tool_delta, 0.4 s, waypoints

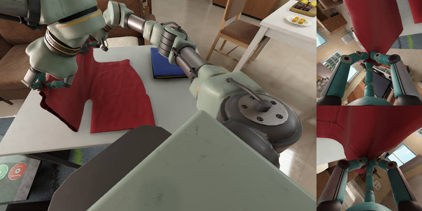R -367 354 617, -84 54 5, -54 -83 -14, 2, tips 0 -12 145, 5 5 143, -6 5 144. L -318 260 246, -73 68 -8, 67 74 7, 4, tips 0 11 144, 8 -5 144, -9 -5 144. Base. Head -41 56. Camera 525, 0 83 55, 100 0 0

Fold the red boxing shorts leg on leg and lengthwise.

R499479489502503500498t500512494i490492493m512491491 L499540486495500500496t500490495i487508491m513507491 B500500500
